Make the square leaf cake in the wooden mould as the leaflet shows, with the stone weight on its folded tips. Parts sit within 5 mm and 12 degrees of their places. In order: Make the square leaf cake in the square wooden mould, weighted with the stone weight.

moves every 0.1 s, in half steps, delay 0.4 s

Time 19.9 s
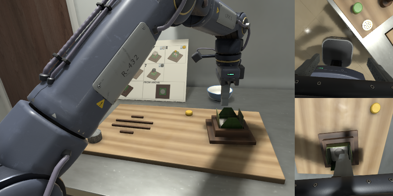C523 R552571395500600501519499598000e504493337 L391539347500600500590500543110e356464279

R455534560
R464526546
R479514524
hold
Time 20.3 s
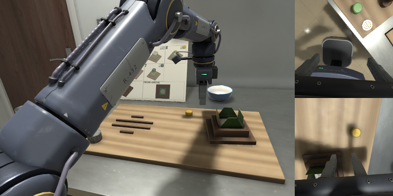C523 R540578413500600500519500598046e500503349 L391539348500600500590500543110e356464279

hold
hold
R499520496
R499540494
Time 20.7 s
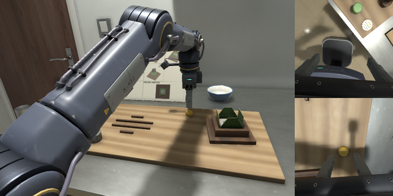C523 R534583422500600500519500598046e498508353 L391539348500600500590500543110e356464279

R499542494
R499530496
R498514498
hold
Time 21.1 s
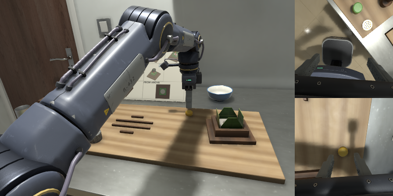C523 R534586421500600500519500598046e499509354 L391539348500600500590500543110e356464279

hold
R501496496502500500478
hold
R498498498500500500500
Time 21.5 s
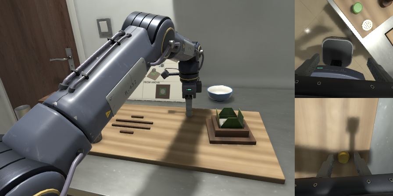C523 R534592421500600500519500598046e499511354 L391539348500600500590500543110e356464279

hold
hold
hold
hold
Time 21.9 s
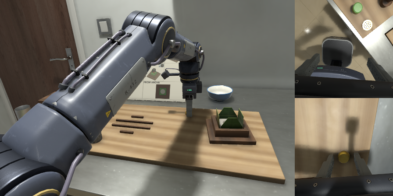C523 R534592421500600501519499598038e499511354 L391539348500600500590500543110e356464279

hold
R498474498500500500497
R501448496498500500496
R506426489500500500509
R513418478
